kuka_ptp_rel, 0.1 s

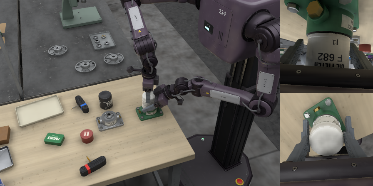R joints 82 36 -108 113 -71 -15 18, 372 -121 914, 1 0 -100, -55 -84 0, 67. L joints -6 9 -62 96 28 -31 2, 384 -131 858, 67 -45 -59, 55 83 0, 88. Torso joints 830. Base. Camera 859 814 1859, -32 -68 -66, -89 45 -3

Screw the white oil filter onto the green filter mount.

R: GRIP(57.3)
L: GRIP(47.7)
